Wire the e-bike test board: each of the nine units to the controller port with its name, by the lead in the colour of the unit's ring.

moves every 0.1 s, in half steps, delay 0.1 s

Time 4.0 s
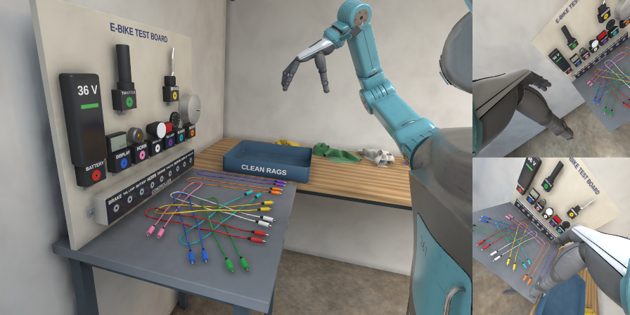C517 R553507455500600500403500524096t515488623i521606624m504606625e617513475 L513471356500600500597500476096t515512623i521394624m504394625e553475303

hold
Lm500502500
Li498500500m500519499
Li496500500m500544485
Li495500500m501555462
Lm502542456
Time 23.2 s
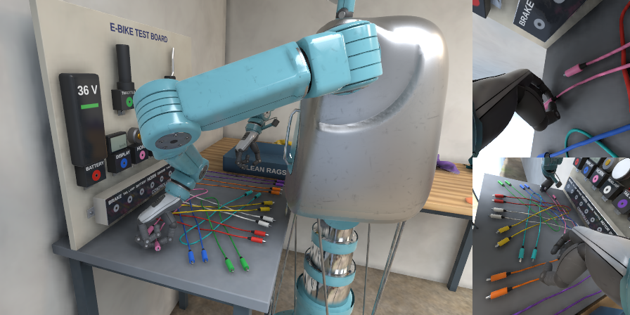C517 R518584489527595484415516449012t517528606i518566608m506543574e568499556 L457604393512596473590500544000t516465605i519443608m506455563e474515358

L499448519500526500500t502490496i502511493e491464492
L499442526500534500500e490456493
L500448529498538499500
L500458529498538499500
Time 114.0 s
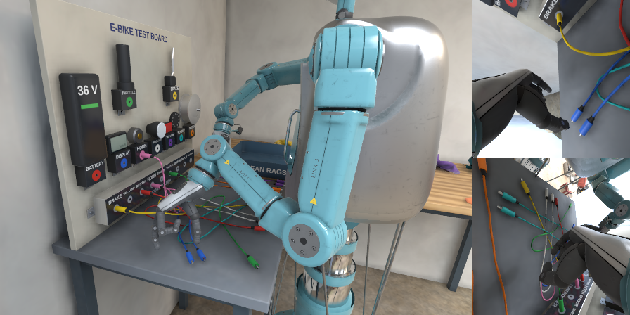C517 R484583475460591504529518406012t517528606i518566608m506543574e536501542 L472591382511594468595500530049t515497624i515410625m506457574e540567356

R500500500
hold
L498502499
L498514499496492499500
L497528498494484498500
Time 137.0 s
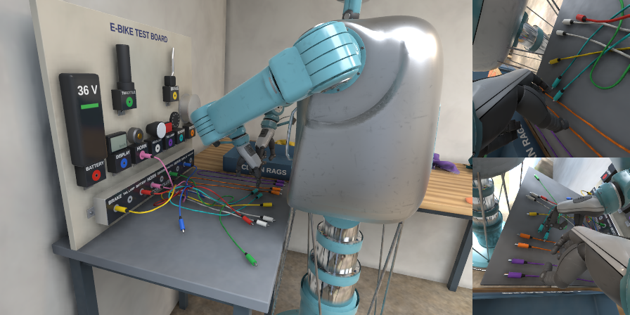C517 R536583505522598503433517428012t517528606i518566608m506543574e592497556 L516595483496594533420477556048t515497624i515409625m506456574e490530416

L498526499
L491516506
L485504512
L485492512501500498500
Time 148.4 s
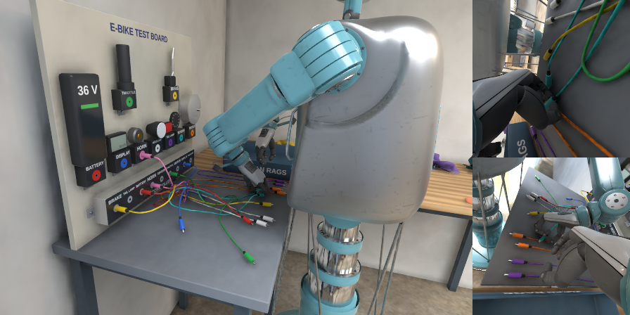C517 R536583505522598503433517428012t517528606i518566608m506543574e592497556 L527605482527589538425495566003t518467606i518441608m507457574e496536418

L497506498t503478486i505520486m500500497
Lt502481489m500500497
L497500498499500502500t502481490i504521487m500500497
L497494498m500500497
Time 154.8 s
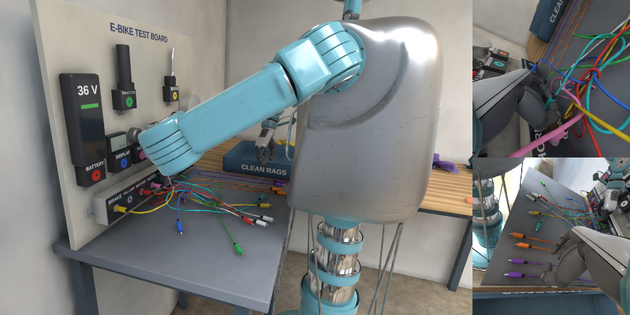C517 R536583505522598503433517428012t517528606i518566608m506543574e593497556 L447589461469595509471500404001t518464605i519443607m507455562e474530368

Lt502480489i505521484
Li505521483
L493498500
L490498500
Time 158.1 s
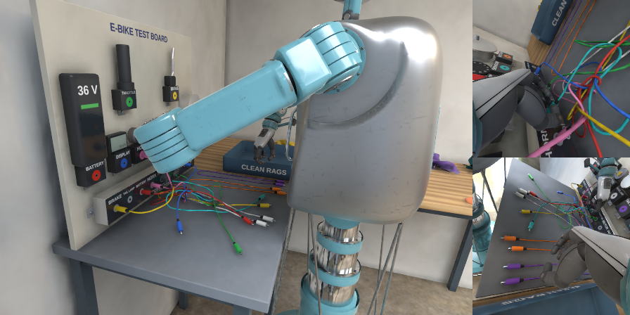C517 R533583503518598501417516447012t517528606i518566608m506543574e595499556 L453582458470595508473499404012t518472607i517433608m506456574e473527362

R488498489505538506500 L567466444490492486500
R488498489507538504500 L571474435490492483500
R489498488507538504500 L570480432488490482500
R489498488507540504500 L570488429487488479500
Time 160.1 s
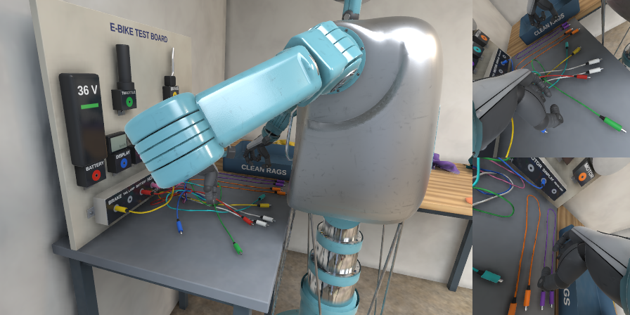C517 R525584490517598506433507574034t515514613i515582615m506543574e559528535 L489584415513597482496482402011t518472607i517434608m506457574e484519330

R497504486506538495500t503493508i500504506e423454467
R497502486506538495500t502497503i501502501e434460465 L498500499
R500502486506538495500t499499501e447472464
R500504486506538495500e458480466
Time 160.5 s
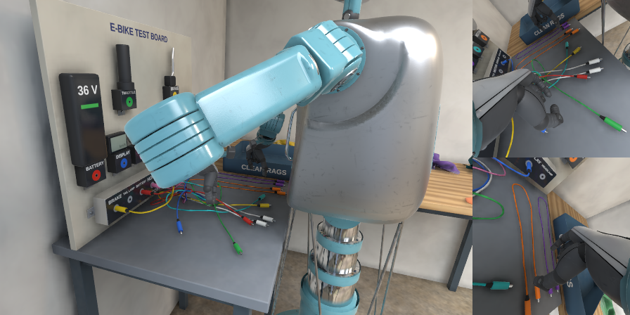C517 R525584487521598505456505590048t517504624i515590625m506543574e545520528 L489584415513597482496482402011t518472607i517434608m506457574e484519330

R498506484504538493500i500501500e464484468
R500506483503538492500e468484469
R501504484502538494500e471480471
R501506484503538495500e473478472
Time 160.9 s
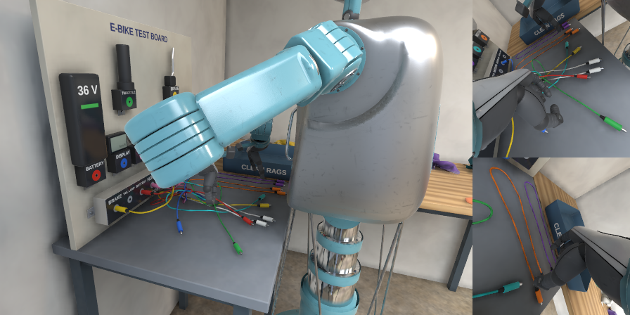C517 R525585483527596502483503599049t515503625i515591625m506543574e537516521 L489584415513597482496482402011t518472607i517434608m506457574e484519330

R501506484503536492500e473478472
R501506484503536492500e476478474
R503506485502536494500e484488482
R505506486502532494500e493502488
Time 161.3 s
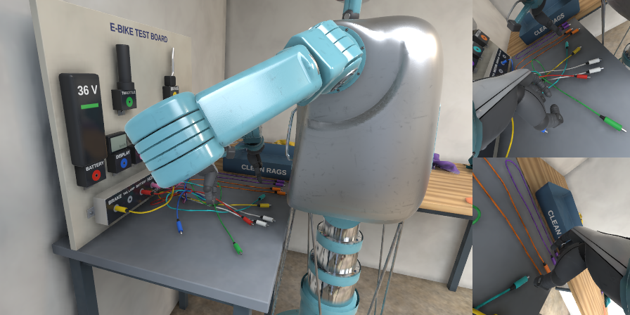C517 R526587480531595496511501599049t515503624i515591625m506543574e533512516 L489584415513597482496482402011t518472607i517434608m506457574e484519330

R502504489499526494500e496502492
R500502493499514497500e496496495
hold
R500500500
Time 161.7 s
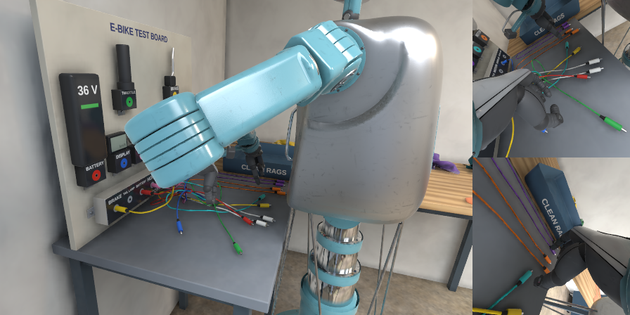C517 R526587477533594491526500597049t515503624i515591625m506543574e532512514 L489584415513597482496482402011t518472607i517434608m506457574e484519330

hold
B499500500
B491498500
B476495499
B463492497
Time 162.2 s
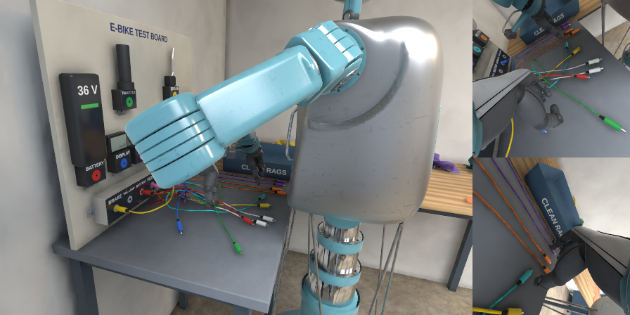C517 R528588477533594491526500597049t515503624i515591625m506543574e537512513 L491584415514597482496482402011t518472607i517434608m506457574e488519329

B457490497
B460491497
B472494498
B488498499
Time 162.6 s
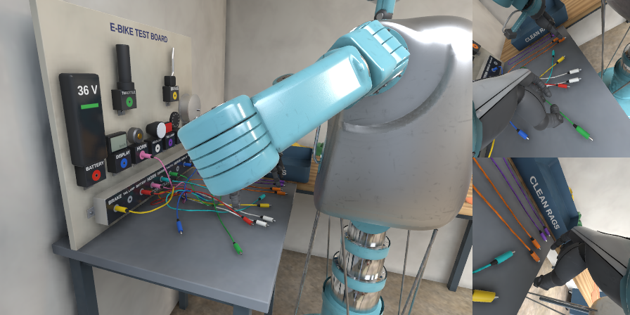C517 R547587472533594491527500596049t515503624i515591625m506543574e554512509 L509583410513597482496482402011t518472607i517434608m506457574e504519325

hold
hold
hold
hold
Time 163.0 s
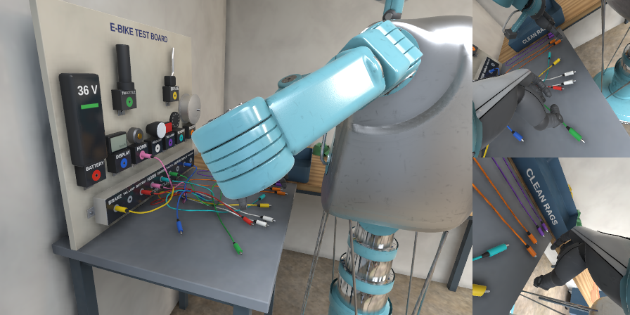C517 R548588472533594491527500596049t515503624i515591625m506543574e554512509 L510584410513597482495482402011t518472607i517434608m506457574e504519325

hold
hold
R494512505491500506500
R489524509483500515500
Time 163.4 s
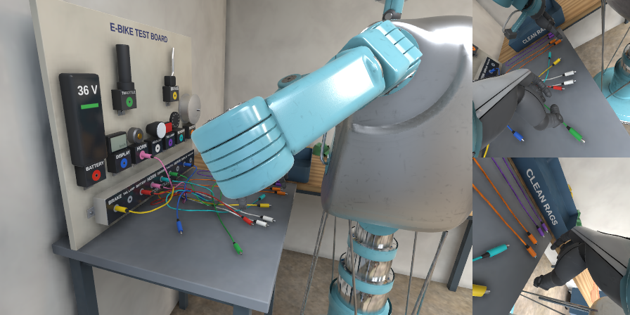C517 R548588472532594490527501596049t515503624i515591625m506543574e555512510 L510584410513597482495482402011t518472607i517434608m506457574e504519325

R485534512478500519500
R482538512477502520500
R486536510483502515500
R493530503490500508500
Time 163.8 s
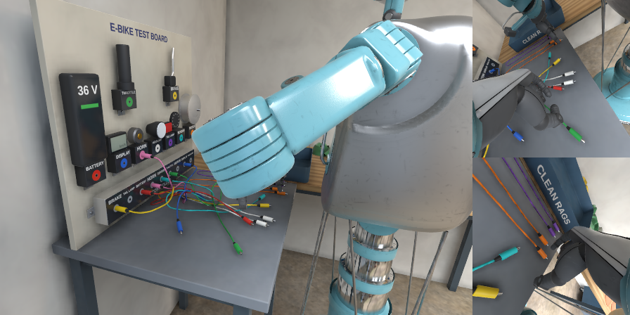C517 R544595474520595475526519595049t515503624i515591625m506543574e560514518 L510584410513597482495482402011t518472607i517434608m506457574e504519325

R498524496
R497516491499500502500
R496508485
R495500482
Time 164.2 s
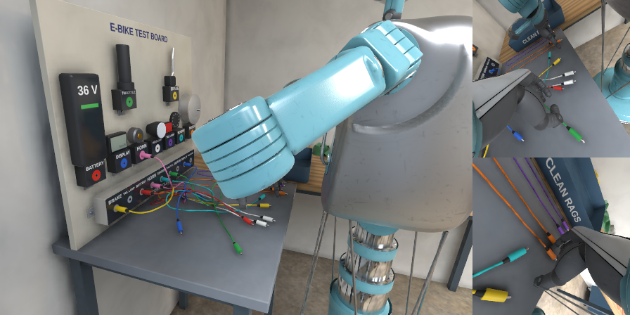C517 R543599473518595473526522594049t515503624i515592625m506543574e560517516 L510584410513597482495482402011t518472607i517434608m506457574e504519325

R500490486504500498500
R505480496507500493500t500501499i500495497
R513482509513500487500t500505494i500490488
R522492517521498483500t501511486i501488483
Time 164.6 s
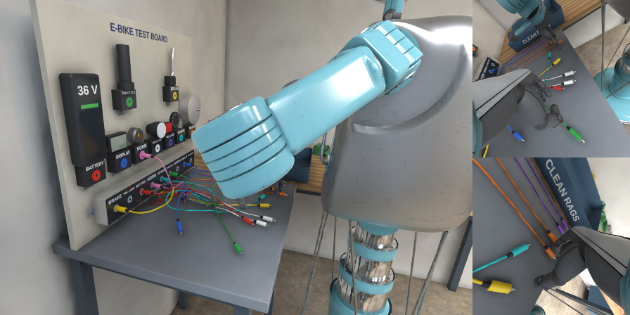C517 R544597471521595476526518595047t515504624i515588623m506543574e558516514 L510584410513597482495482402011t518472607i517434608m506457574e504519325

R524496518522498481500t501511484i501490487e484500474
R517498514518500484500t501509488i501491494e487500477
R509498508511500491500t501510494i501490499
Rt501509497i501494499
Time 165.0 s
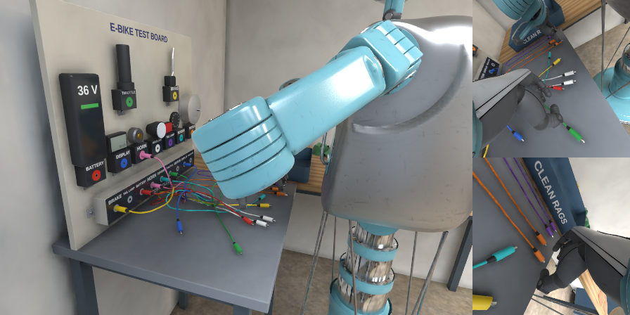C517 R548596475532594490527501596026t516517608i516573608m506543574e556516509 L510583410513597482495482402011t518472607i517434608m506457574e504519325

Rt500504499i501494499
Rt500506500
Rt500501499i501494498m500500499
Rt500498500i500499500m500500501
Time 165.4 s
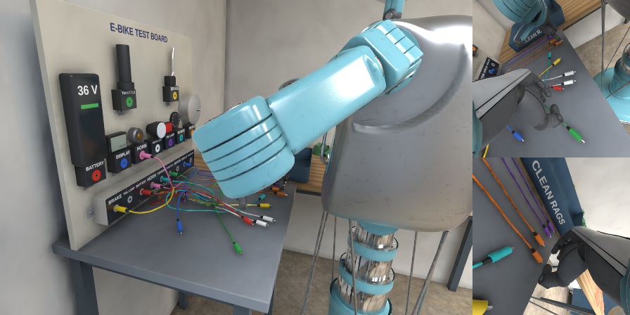C517 R548596475533594491527500596014t517525607i518566607m506543574e556516509 L510584410513597482495482402011t518472607i517434608m506457574e504519325

R499502502t501502500
R496514507499502497500t501506498i501495498m500500499
R492528512498504492500t500501500i500501501m500501500
R488538514497506491500t500501500m500501500
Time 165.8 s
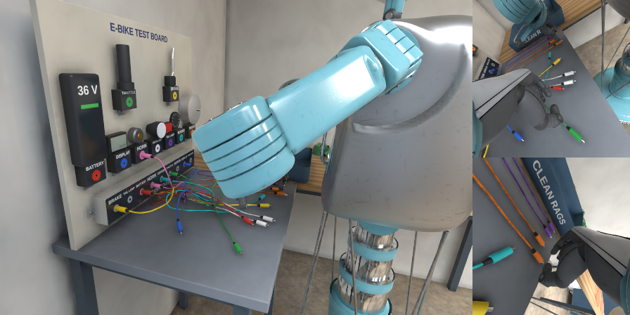C517 R548598476534593490527500596010t518529605i518563606m506543574e556518509 L510584410513597482495482402011t518472607i517434608m506457574e504519325

R489540512497504493500m500500501
R493534507498502496500
R496524502
R500520500t500502500i500498500
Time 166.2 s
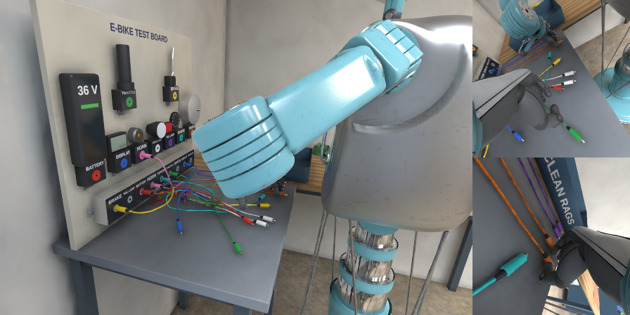C517 R546604478539591489530499595012t518528606i517566607m506544575e557521506 L510583410513597482495482402011t518472607i517434608m506457574e504519325

Rt500505500i500496500
hold
hold
Ri500497501
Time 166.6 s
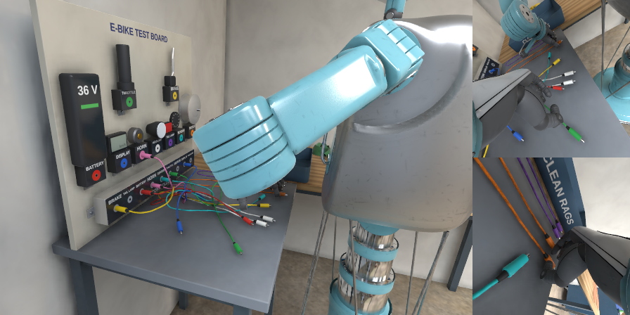C517 R546604478539592490530497595006t518533606i518564607m506544574e556522505 L510584410513597482495482402011t518472607i517434608m506457574e504519325

Ri500497501
Rt500501500
Rt500502500i500497501
Rt500503500i500497501
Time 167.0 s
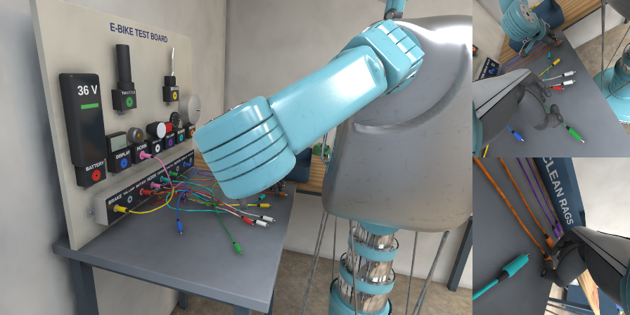C517 R546604478539592490530497595003t518534606i518561607m506544574e556522505 L510584410513597482495482402011t518472607i517434608m506457574e504519325

Ri500497501
Ri500498502
Rt501505497i501494497m500500499
Rt503514492i503487492m500500497
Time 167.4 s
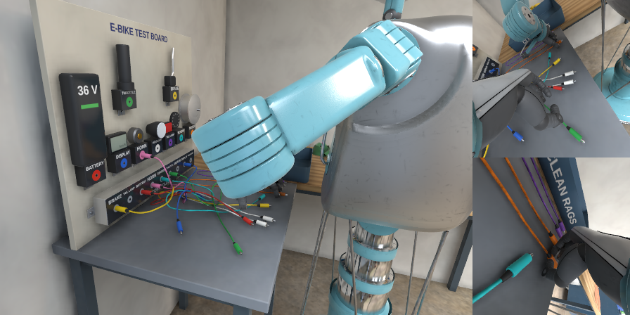C517 R546606478539592488530500595001t517535606i518559607m506544574e557522506 L510584410513597482495482402011t518472607i517434608m506457574e504519325

R500504500t504521486i505481486
Ri504481487m500500497
R500496500t503522485i505479486m500500497
R500486500t503522486m500500497
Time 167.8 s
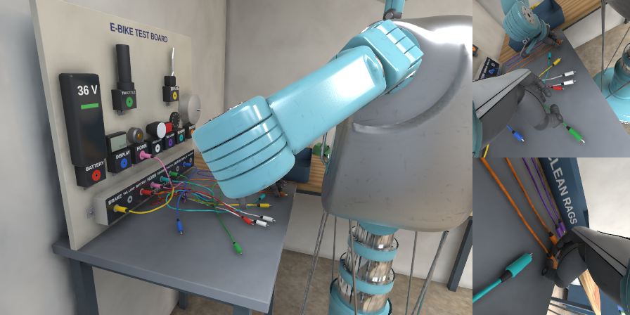C517 R546606478538591488530500595000t518536606i519558607m506544570e557522506 L510584410513597482495482402011t518472607i517434608m506457574e504519325

R496474502500494500500t502521487i504481487m500500497
R492466504500486500500t501516491i503484490m500500497
R486456507500476500500t501512494i503487492m500500497
R482448509500468500500t500508496i501490494m500500497e484454506
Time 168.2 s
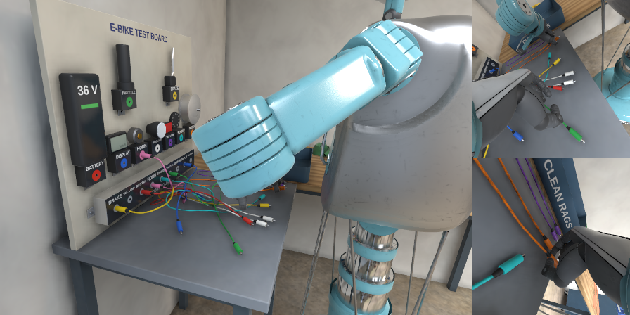C517 R545599479539592492520500598000t518537605i519558607m507544567e556518508 L510584410513597482495482402011t518472607i517434608m506457574e504519325

R480450511502464501500i502490494m500500497
R480458511502462501500m500500497
R479466513500462500500m500501498
R478470511499462502500
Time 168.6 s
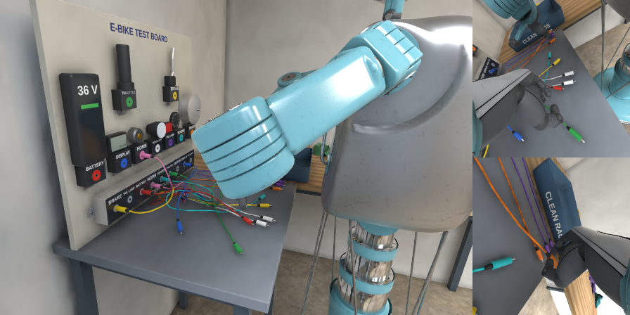C517 R540589482539592503493500600000t518536606i519558607m507544563e553509509 L510583410513597482495482402011t518472607i517434608m506457574e504519325

R478476511499464502500
R480480511500464500500
R480484511500462500500
R478486511501462503500e498468506
